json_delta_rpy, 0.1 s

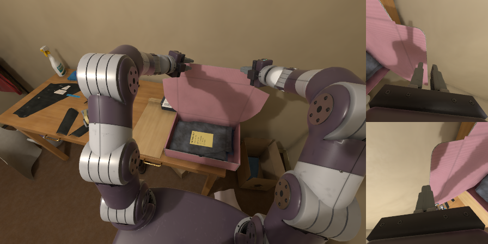R 650 -96 501, 78 50 -38, -33 -19 -93, 0. L 640 151 495, 81 -45 -38, 33 -18 92, 22. Base. Head 14 52. Camera 14 19 870, 60 15 -78, 25 -97 0

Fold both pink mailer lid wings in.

{"right": {"position": {"x": 17.1, "y": 5.1, "z": 2.7}}, "left": {"position": {"x": 19.9, "y": -4.4, "z": 3.6}, "rotation": {"roll": -0.1, "pitch": 0.0, "yaw": 0.1}}}
